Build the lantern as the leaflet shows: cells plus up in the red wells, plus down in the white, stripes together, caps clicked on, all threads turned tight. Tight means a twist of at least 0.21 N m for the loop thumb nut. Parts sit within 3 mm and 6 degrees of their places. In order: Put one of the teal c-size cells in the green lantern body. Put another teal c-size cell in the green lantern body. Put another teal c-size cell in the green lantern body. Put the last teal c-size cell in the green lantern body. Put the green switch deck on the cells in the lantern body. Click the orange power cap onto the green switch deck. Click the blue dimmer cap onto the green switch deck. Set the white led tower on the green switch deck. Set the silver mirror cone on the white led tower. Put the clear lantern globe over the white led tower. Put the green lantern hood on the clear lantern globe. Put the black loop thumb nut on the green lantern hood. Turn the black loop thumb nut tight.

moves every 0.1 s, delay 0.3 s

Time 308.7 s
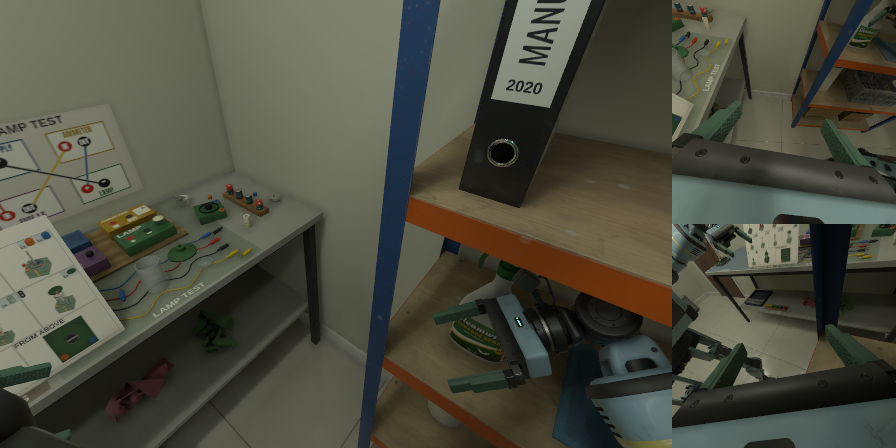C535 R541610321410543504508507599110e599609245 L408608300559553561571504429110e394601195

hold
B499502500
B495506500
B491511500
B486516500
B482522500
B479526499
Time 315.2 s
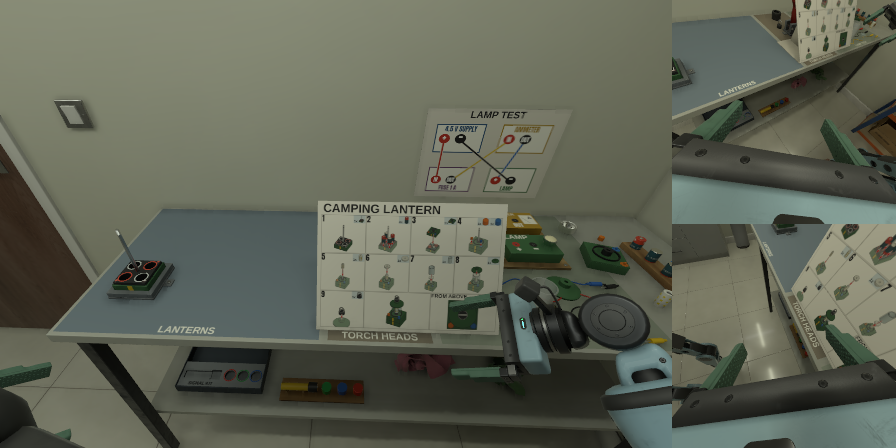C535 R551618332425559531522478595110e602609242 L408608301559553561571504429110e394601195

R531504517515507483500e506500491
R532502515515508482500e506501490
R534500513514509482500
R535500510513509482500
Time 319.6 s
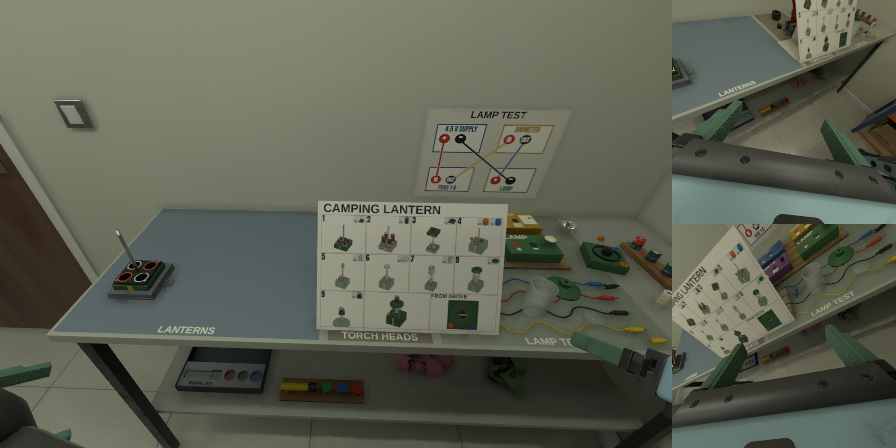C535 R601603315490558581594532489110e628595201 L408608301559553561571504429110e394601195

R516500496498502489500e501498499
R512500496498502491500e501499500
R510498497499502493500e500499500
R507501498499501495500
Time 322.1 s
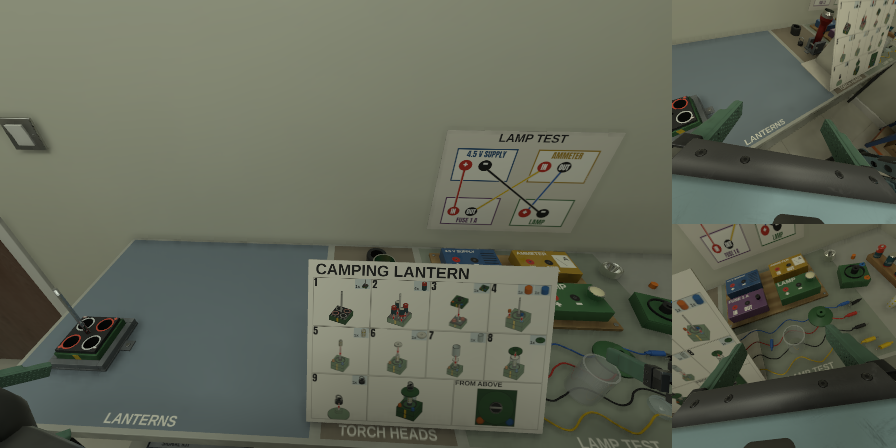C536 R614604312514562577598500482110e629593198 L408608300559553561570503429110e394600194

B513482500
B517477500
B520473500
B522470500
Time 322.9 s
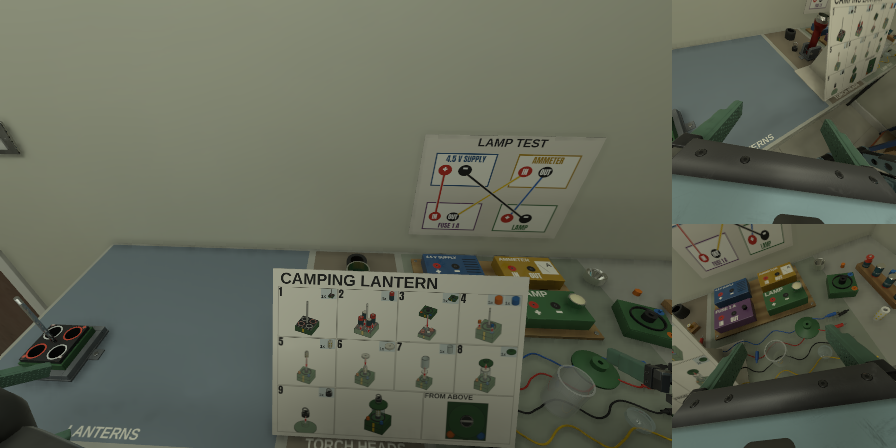C535 R615603312514561578598500482110e629593199 L408608301559553561571504429110e394601195

B525465501
R499500500 B524467501
B522469500
B520472500
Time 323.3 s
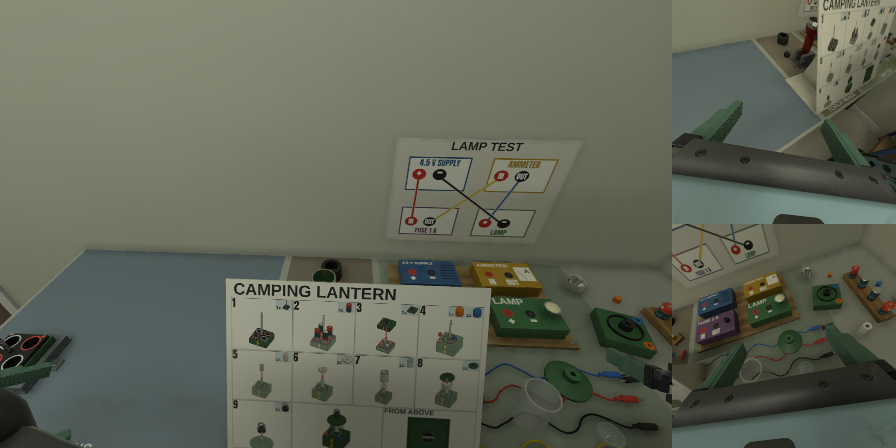C535 R614603312514561578598500482110e629593199 L408608300559553561571504429110e394601195

B518476500
B514480500
B510485500
B507490500
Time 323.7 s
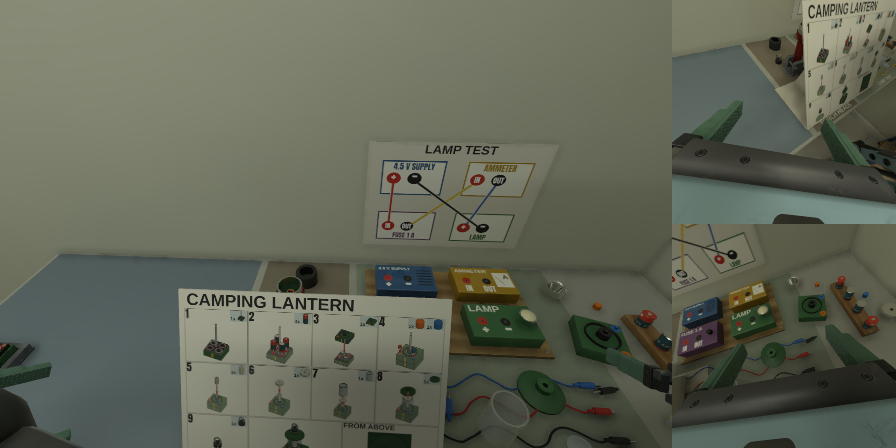C535 R614603312514562578598500482110e629593199 L408608300559553561571504429110e394601195

hold
hold
hold
hold
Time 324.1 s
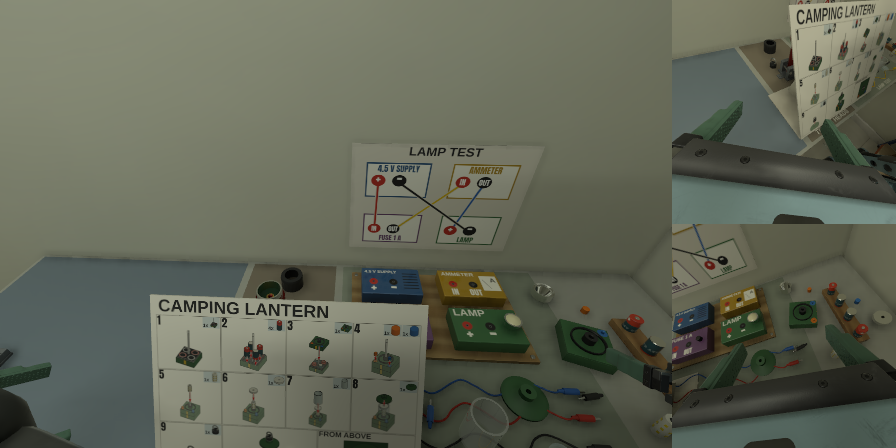C535 R614603312514561578598500482110e629593199 L408608300559553561571504429110e394601195

hold
hold
hold
hold
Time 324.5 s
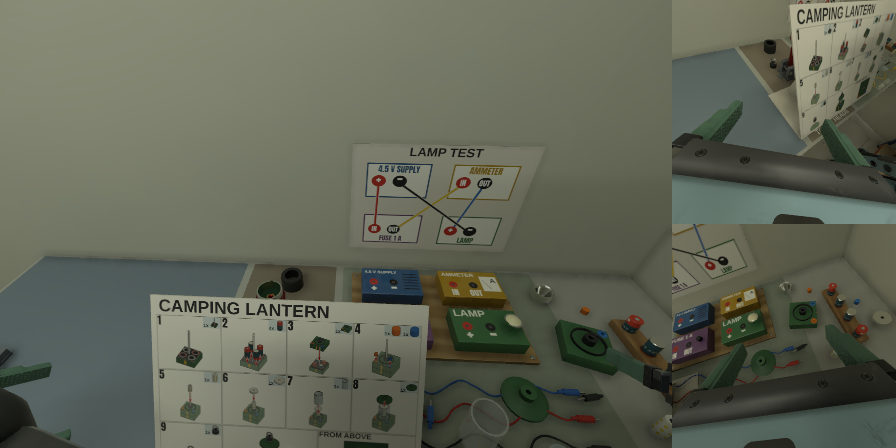C535 R614603312514561578598500482110e629593199 L408608301559553561571503429110e394601195

R510506502499501500460
R521513506497503501460
R532519509495504502460
R540523512494504502460
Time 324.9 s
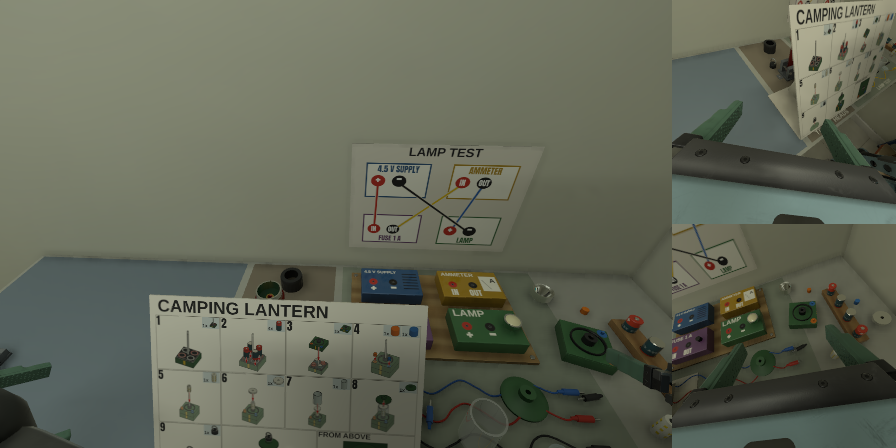C535 R614603312514561578598500482110e629593199 L408608300559553561571504429110e394601195

R545526512494505501466
R546527512494506501500
R547527512493506502500
R546527512493506502500
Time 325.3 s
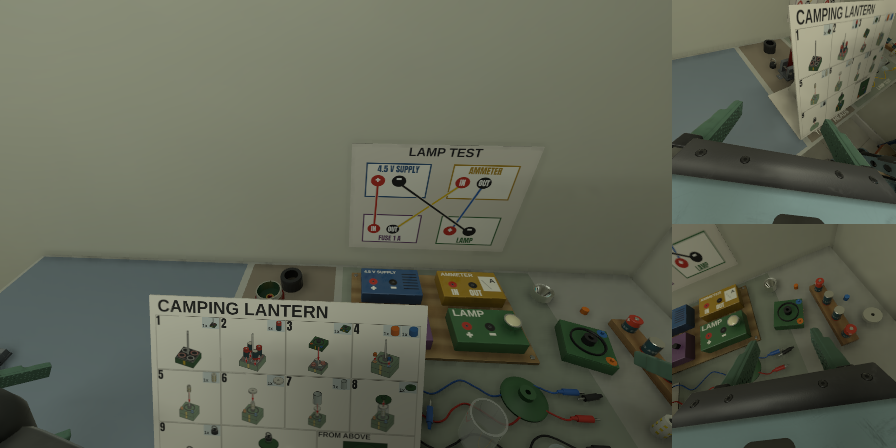C535 R627611316516567572597501477064e629593202 L408608300559553561571504429110e394601195

R544526512494506501500
R540523511494505501500
R530517508496504501500
R519511505497503501500
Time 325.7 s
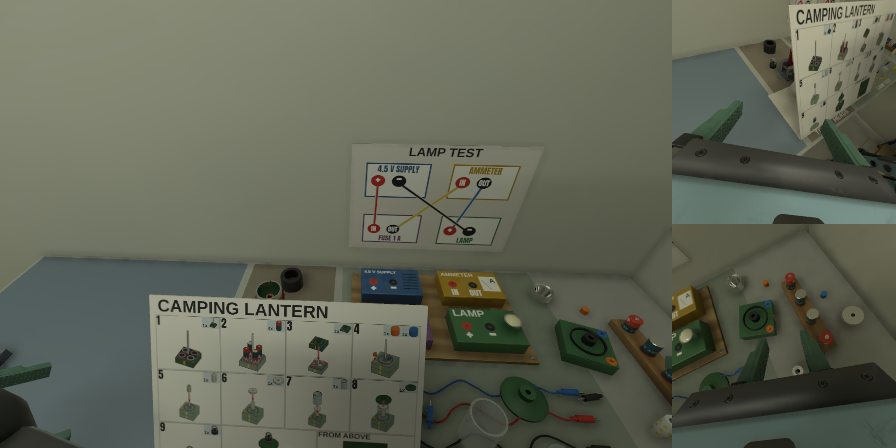C535 R648623322520574564595501469044e629593210 L408608300559553561571504429110e394601195

R509506502
hold
hold
hold
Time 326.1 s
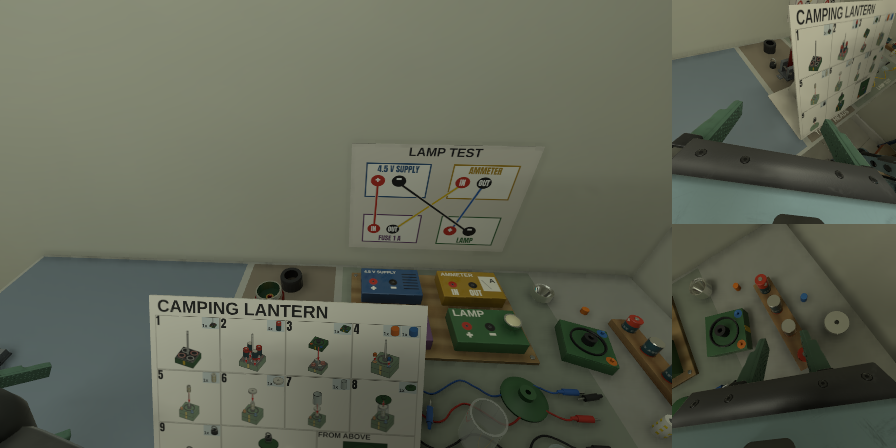C535 R661631325522579557593500463044e627593220 L408608300559553561571504429110e394601195

R505506508
R509513515
R508517516
R507518513500500499500
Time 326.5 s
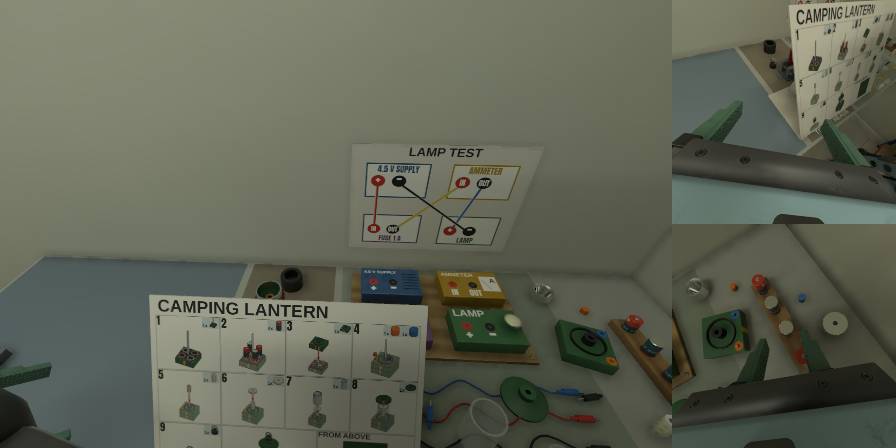C535 R662632326523579557593500463044e627593221 L408608301559553561571504429110e394601195

R505517508
R502515504
R501509502
hold
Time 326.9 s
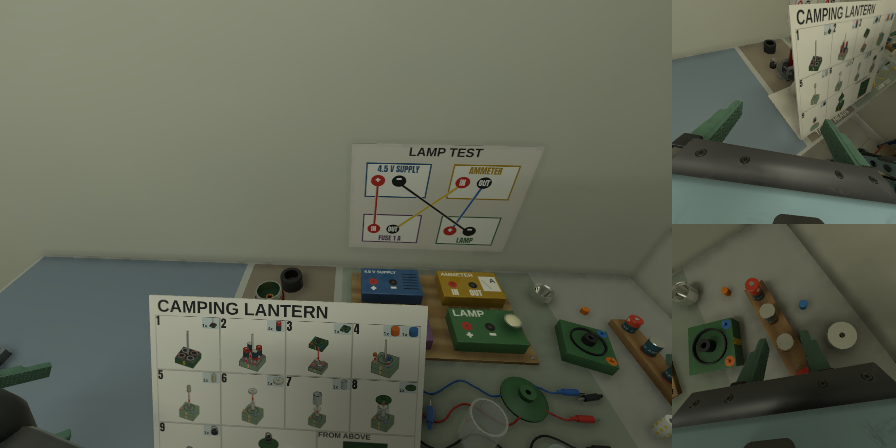C535 R666639332523579557593500463044e624594229 L408608300559553561571504429110e394601195

hold
R500500500500500500471
hold
hold
hold
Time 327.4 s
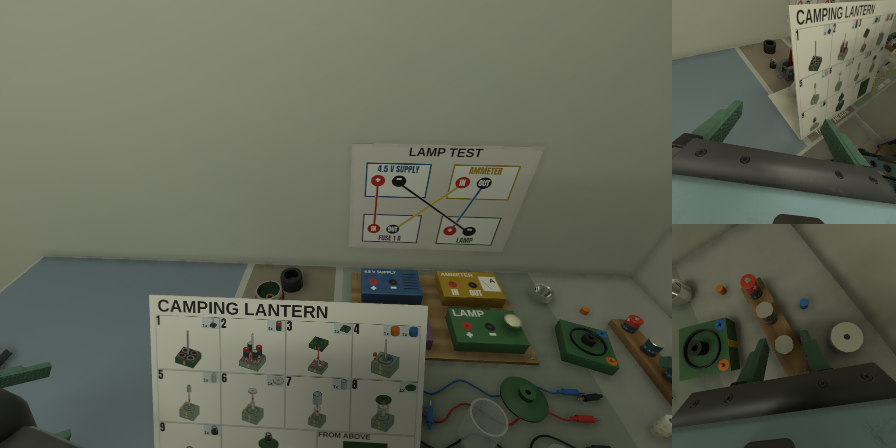C535 R666643333523579557593500463044e622595231 L408608300559553561571504429110e394601195

hold
hold
R500487500
R498475500
R492470501501499500500
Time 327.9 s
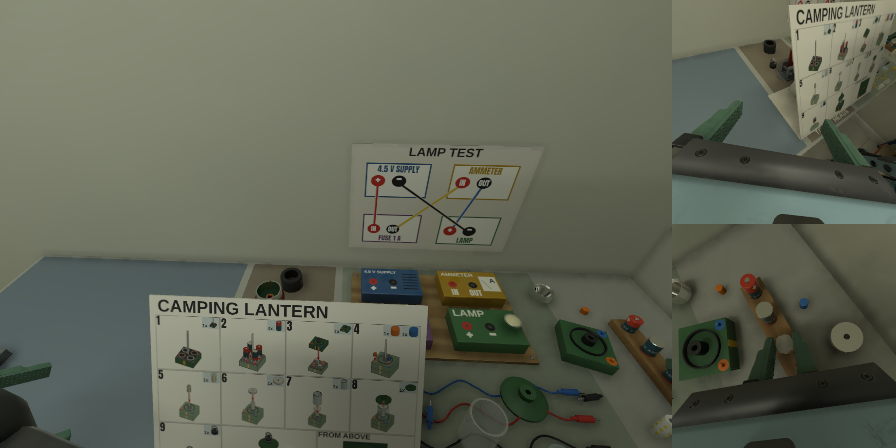C535 R666643333523579557593499463025e622595231 L408608300559553561571504429110e394601195

R483471504500497500500
R470466508500495500500
R458462511500494500500
R452461511500494500500
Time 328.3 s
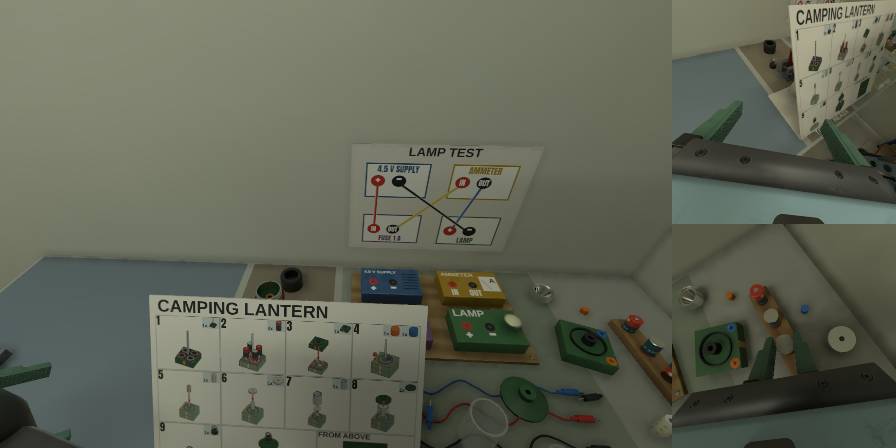C535 R665634333523579557593500463025e624593230 L408608300559553561571504429110e394601195

R451460512500493501500
R451459512500493501500
R451459512499493500500
R451460512499493500500
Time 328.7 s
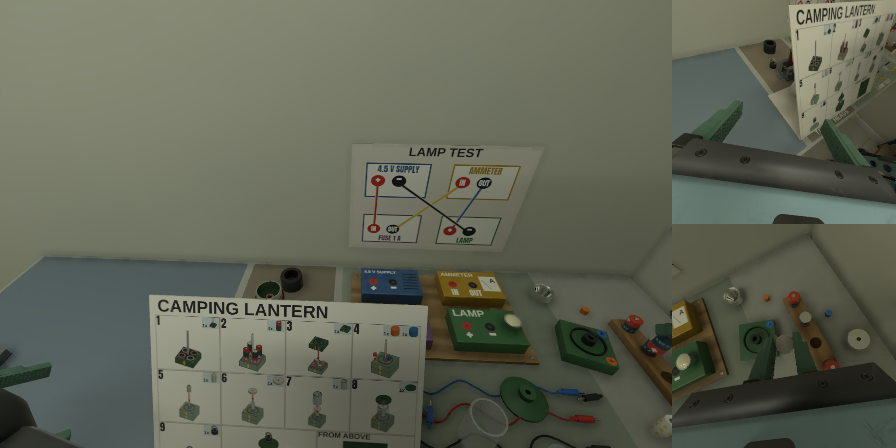C535 R648618337519578559596499471025e626591230 L408608300559553561571504429110e394601195

R451460513500493501500e490493527
R452461512500493501500
R455463511500493500500
R465470508500495500500
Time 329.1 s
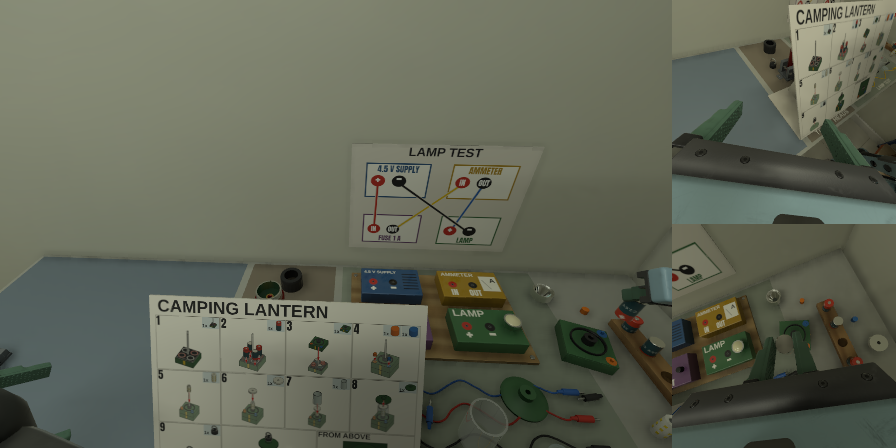C535 R627600342512579560598499481025e624587238 L408608300559553561571504429110e394601195

R477481505500497500500
R489491503
hold
R500500500
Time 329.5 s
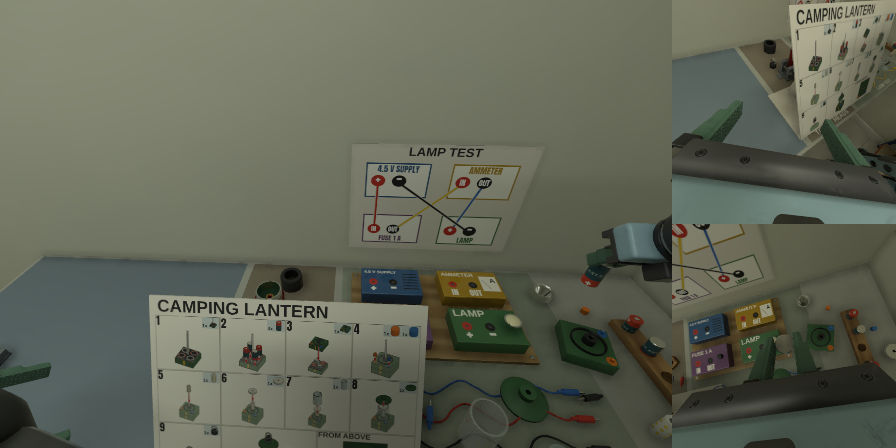C535 R608585346506579561600499491025e620583249 L408608300559553561571504429110e394601195

hold
hold
B500502502
B499504504
B498507507
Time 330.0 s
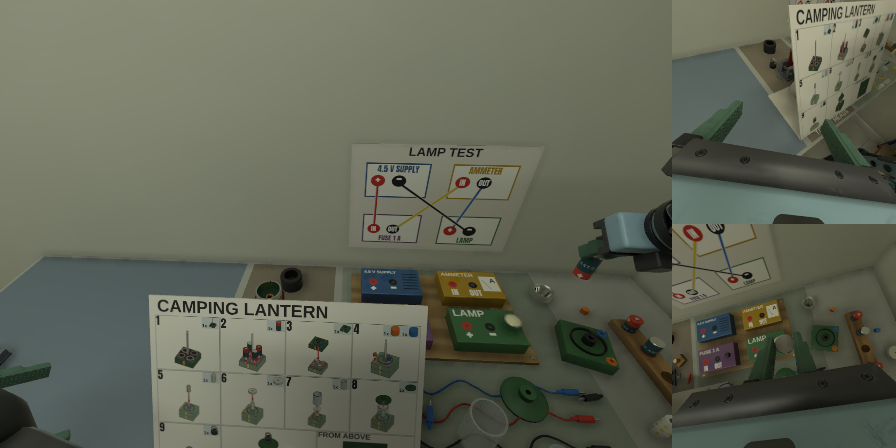C535 R605582347506579561600499492025e619582251 L408608300559553561571504429110e394601195

B498510510
B498514513
B497516516
B496519519
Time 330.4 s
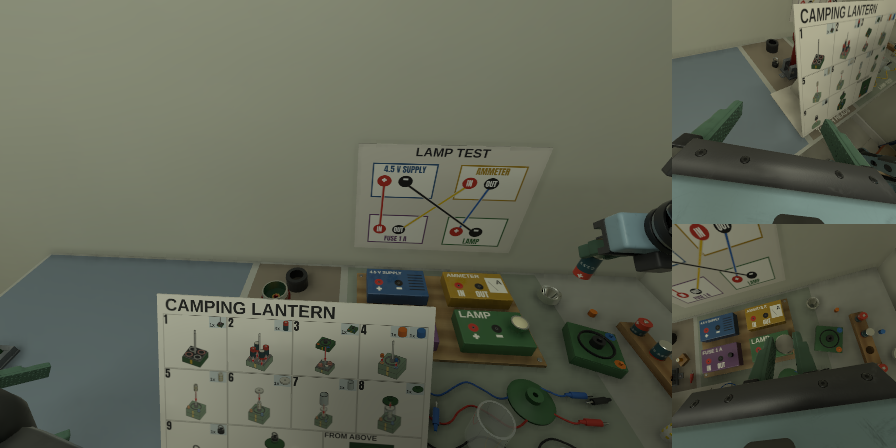C535 R605582347505579561600500492025e619582250 L408608300559553561571504429110e394601195

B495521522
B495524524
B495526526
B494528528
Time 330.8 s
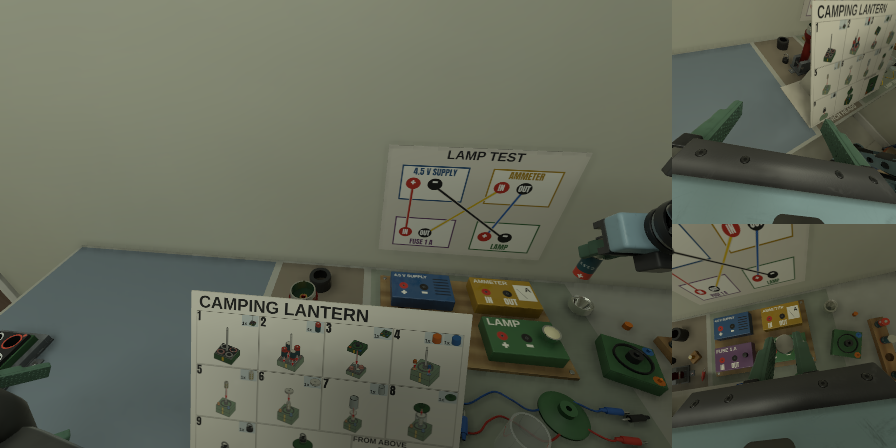C535 R605582347505579561600499492025e620582250 L408608300559553561571504429110e395601195

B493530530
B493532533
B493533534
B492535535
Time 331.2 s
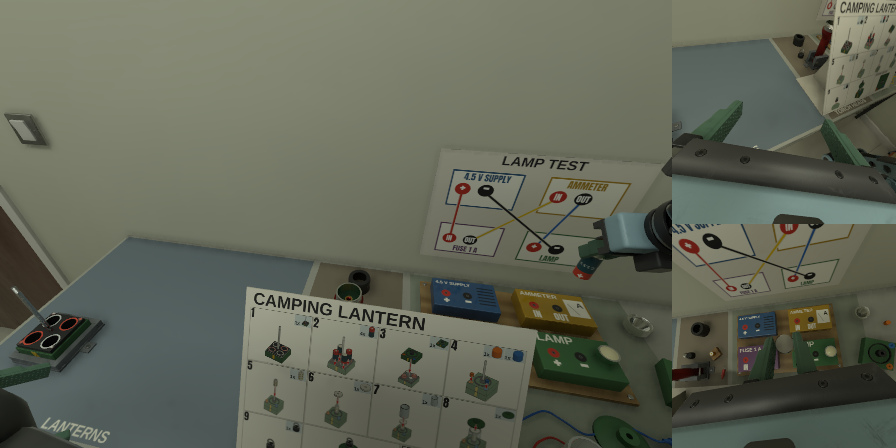C535 R605582347505579561600499492025e621582249 L408608300559553561571504429110e395601195

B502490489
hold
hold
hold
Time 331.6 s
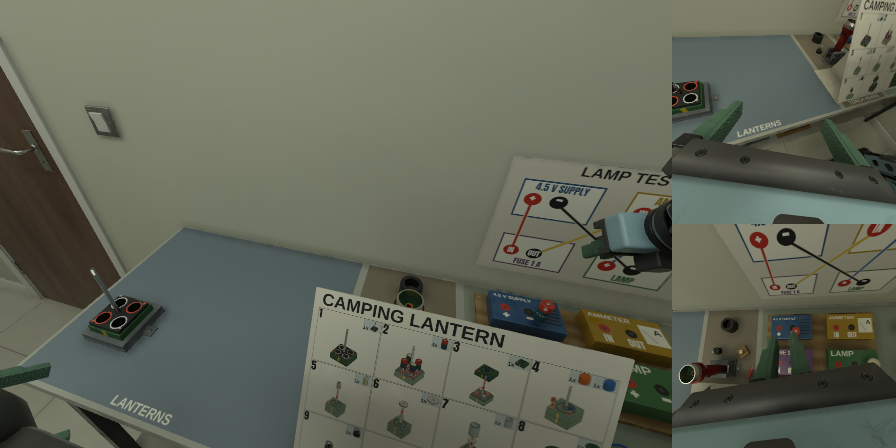C535 R605582347506579561600499492015e621581250 L408608300559553561571503429110e396600194

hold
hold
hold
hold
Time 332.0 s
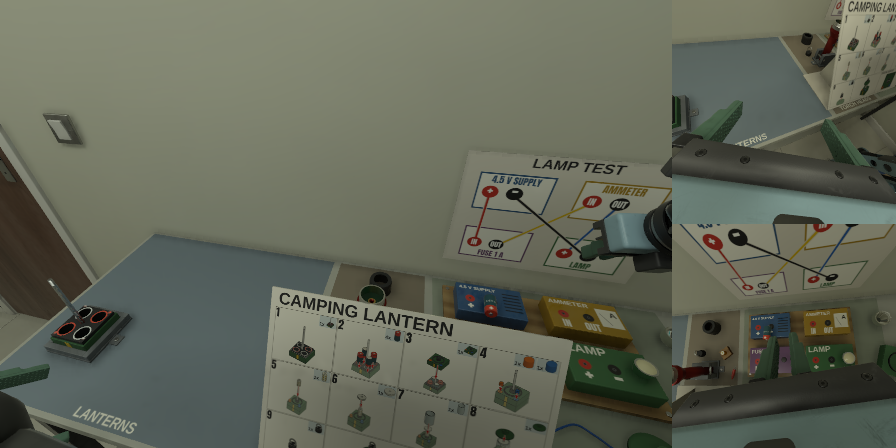C535 R604583347505579561600500492015e616582251 L407607300558554561571504429110e392601195

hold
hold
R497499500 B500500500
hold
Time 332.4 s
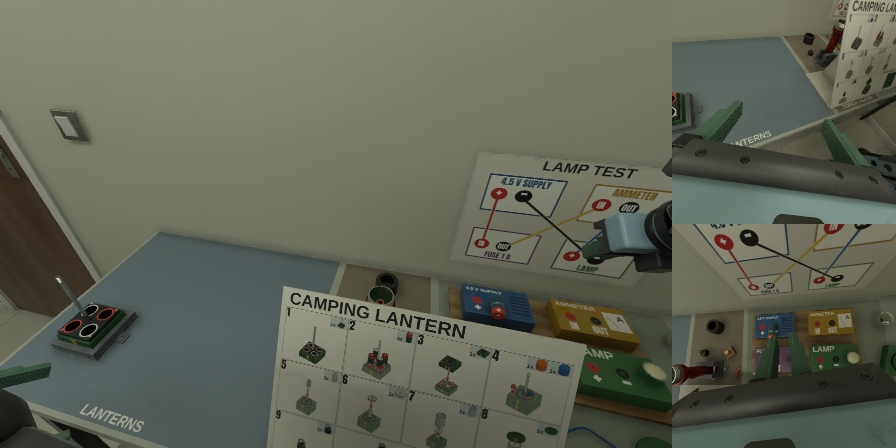C535 R604583347505579561600500492015e617582251 L407607300558553561571504429110e393601195

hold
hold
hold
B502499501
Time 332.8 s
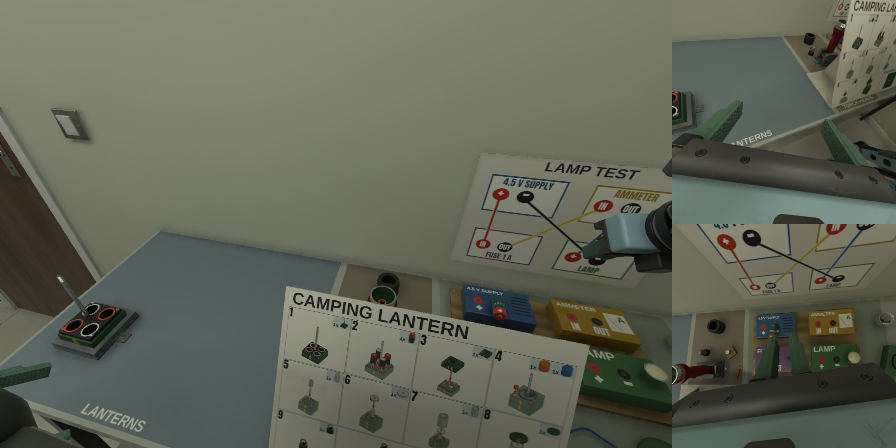C535 R605582347506579561600499492015e618582251 L408608300559553561571504429110e394601195

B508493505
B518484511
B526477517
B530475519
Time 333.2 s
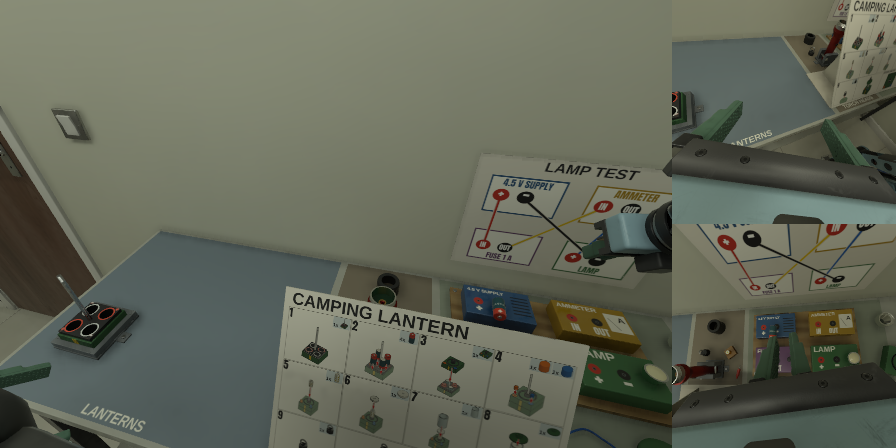C535 R605582347506579561600499492015e619582251 L408608300559553561571503429110e394601195

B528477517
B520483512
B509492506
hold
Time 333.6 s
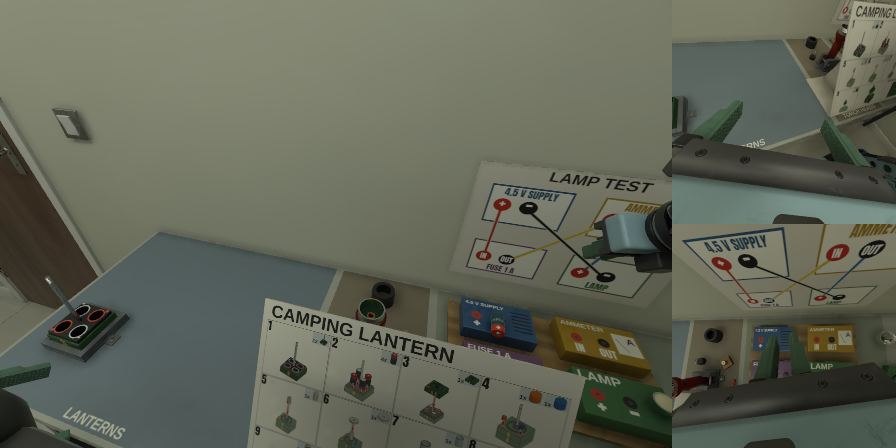C535 R605583347505579561600500492015e616582249 L407608300559553561571504429110e391601194

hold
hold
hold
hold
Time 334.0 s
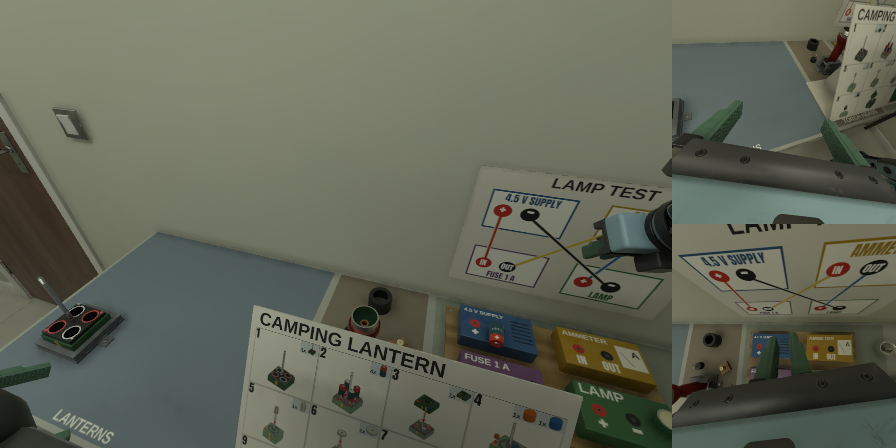C535 R605582347505579561600499492015e619582251 L408608300559553561571504429110e394601195

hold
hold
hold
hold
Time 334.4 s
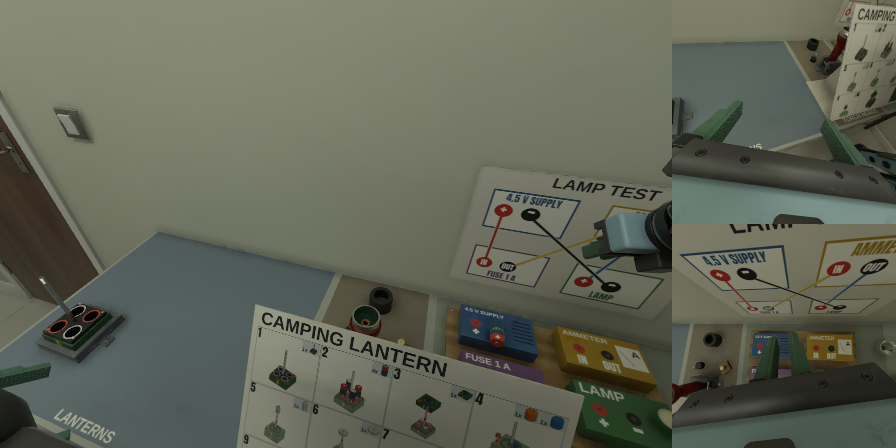C535 R605582347506579561600499492015e618582251 L408608300559553561571504429110e394601195

R490499502496503501535
R478499503492507502500
R471508503489509503500e486488523
R471521503487510503500e490486519
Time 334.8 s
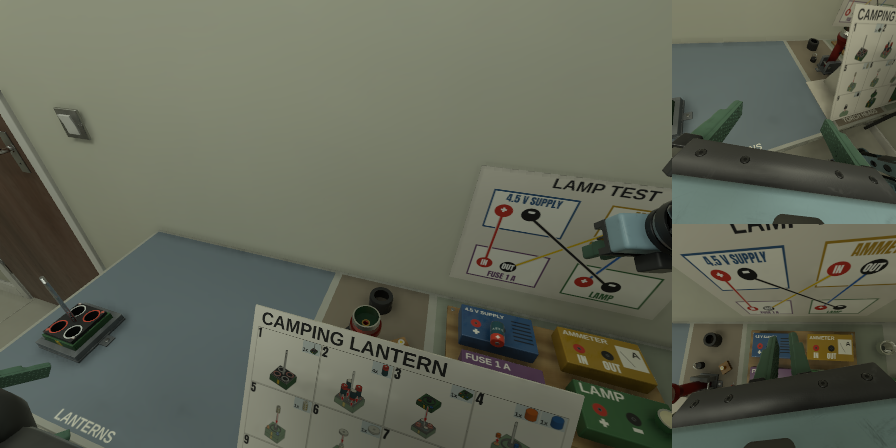C535 R605582347506579560600500491015e619582251 L408608300559553561571504429110e394601195

R478536502488510503500e491494512
R484548500490508503500
R487555500491507503500
R486556500491507503500
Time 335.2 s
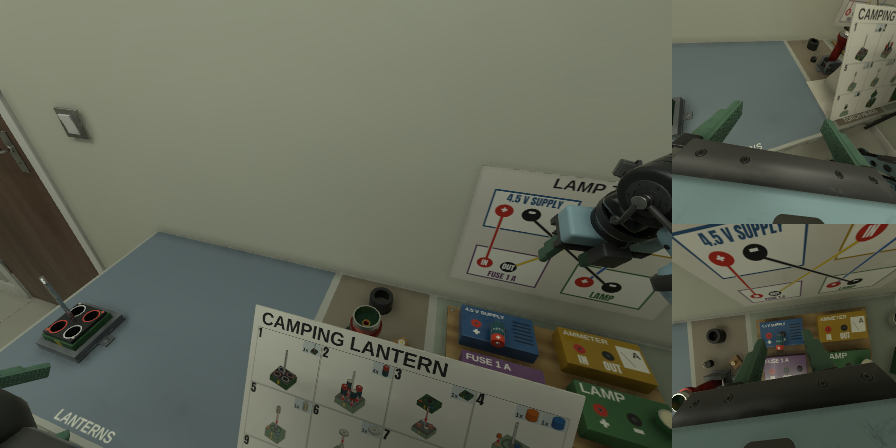C535 R593588348509589545597501478050e614577259 L408608300559553561571503429110e394600195

R487552500492507502500
R489548500492506502500
R491537500494504501500
R494524500496503501500
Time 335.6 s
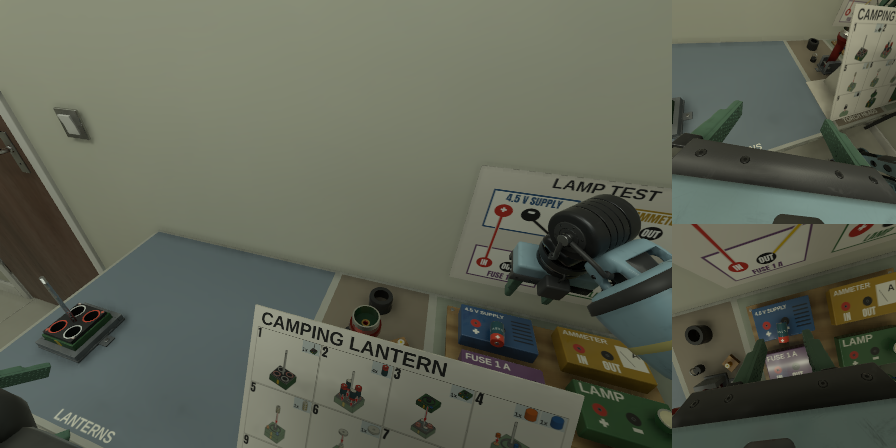C535 R586612348510595531594501466050e607582262 L408608300559553561571504429110e394601195

R497511499
hold
R500500500
hold
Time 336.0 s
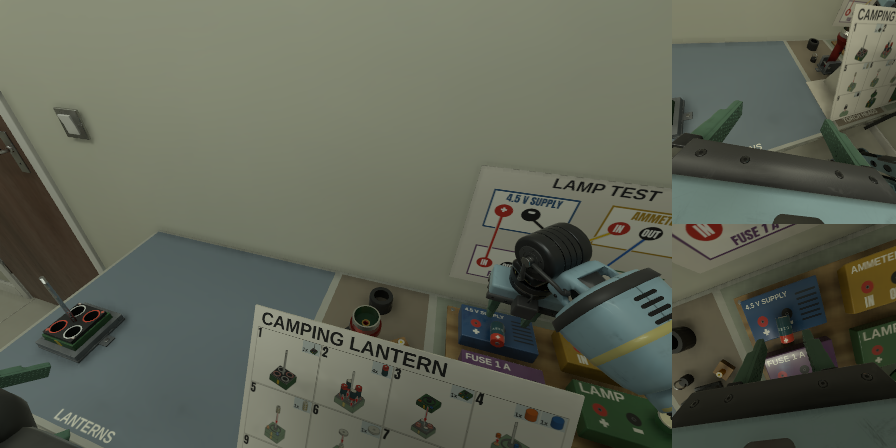C535 R583626348510597522592500460050e601587264 L408608300559553561571504429110e394600195

R500502500
R502512501
R503523502
R502526502
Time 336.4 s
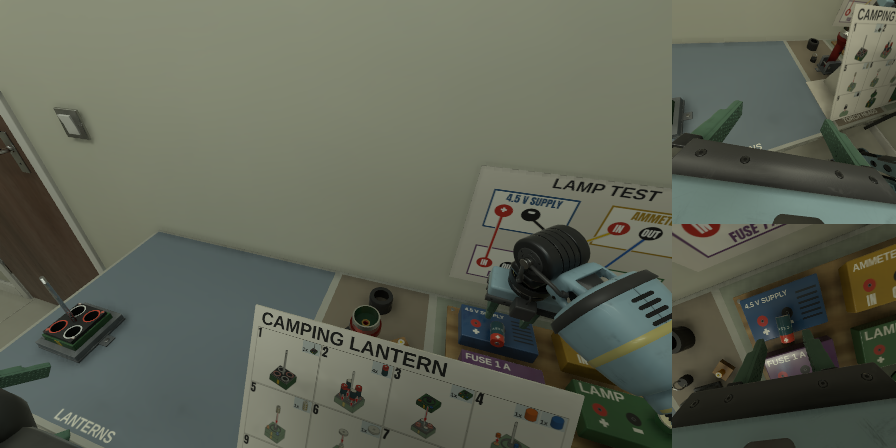C535 R583627348509597522592500461050e601587264 L408608300559553561571504429110e394601195

R502522502
R502519502
R501516502
R500509501
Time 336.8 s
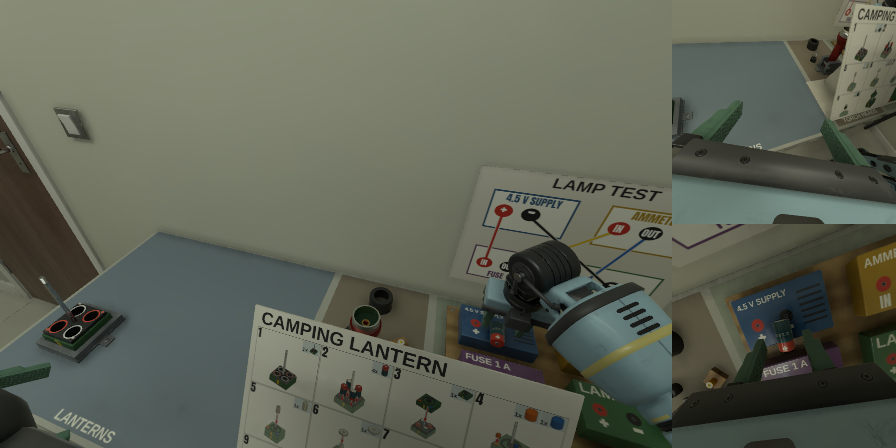C535 R584636349509597522592500461050e600590263 L408608300559553561571504429110e394601195

hold
hold
R500500500500500499465
hold
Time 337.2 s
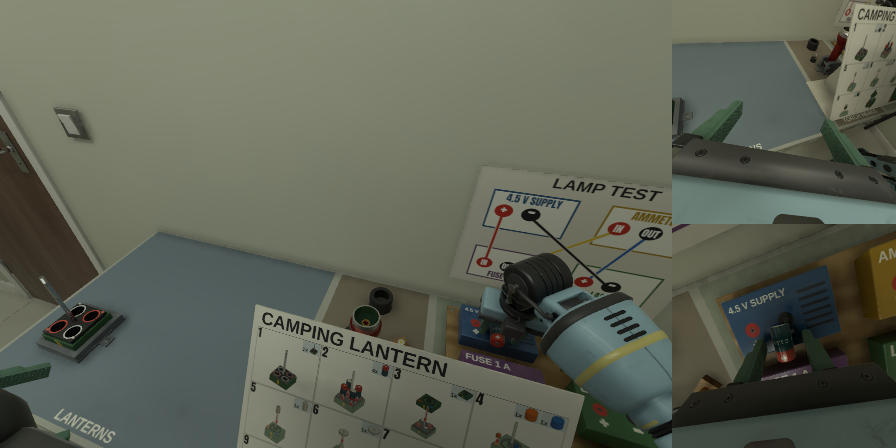C535 R584641350509597522592500461050e598591263 L408608300559553561571504429110e394601195

hold
hold
hold
hold
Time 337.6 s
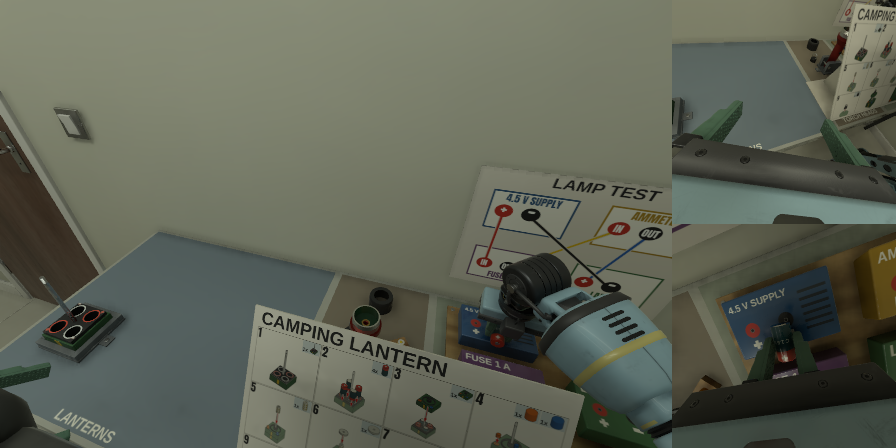C535 R584641350510597522592499461025e598591263 L408608300559553561571504429110e394601195

R500488500
R501474500501501500500
R507460499503502499500
R514453496505504497500e516491495
R520449494507506496500e518490492
